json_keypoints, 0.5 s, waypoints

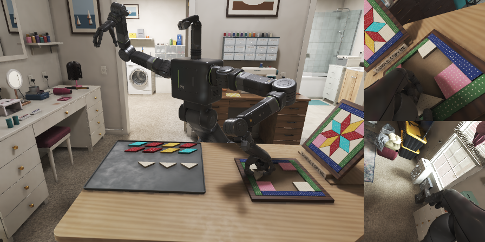R 342 -393 475, 0 0 -100, 100 0 0, 96, tips 15 -12 123, 21 106 124, 4 106 125, -13 107 122, -28 104 102. L 306 575 11, 1 1 -100, 63 -77 0, 21, tips 17 -21 107, 17 -70 108, 6 -43 71, -10 -40 63, -22 -39 57. Base. Camera 1059 851 514, -69 -63 -35, -67 74 1
{"right": {"points": [342.1, -392.7, 594.7, 284.1, -392.6, 474.7, 400.1, -392.6, 474.7], "thumb": [14.9, -12.0, 123.1], "index": [21.1, 105.6, 124.2], "middle": [3.9, 106.3, 125.3], "ring": [-12.5, 106.7, 121.6], "little": [-28.2, 104.4, 102.2]}, "left": {"points": [304.0, 574.1, 131.4, 318.5, 559.8, 11.4, 292.7, 591.2, 11.4], "thumb": [16.8, -21.0, 106.6], "index": [16.8, -70.0, 107.9], "middle": [6.0, -43.3, 70.7], "ring": [-10.3, -40.1, 62.8], "little": [-21.7, -39.4, 56.6]}, "base": [0.0, 0.0, 0.000]}

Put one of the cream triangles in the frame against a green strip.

{"right": {"points": [342.2, -392.7, 594.7, 284.0, -392.5, 474.8, 400.0, -392.5, 474.7]}, "left": {"points": [306.5, 572.4, 131.1, 321.6, 557.7, 11.1, 294.6, 590.0, 11.1], "thumb": [16.7, -19.7, 106.5], "index": [16.8, -71.2, 108.0], "middle": [5.9, -43.3, 70.6], "ring": [-10.5, -40.2, 62.8], "little": [-21.4, -39.3, 56.4]}, "base": [-0.1, 0.1, 0.000]}
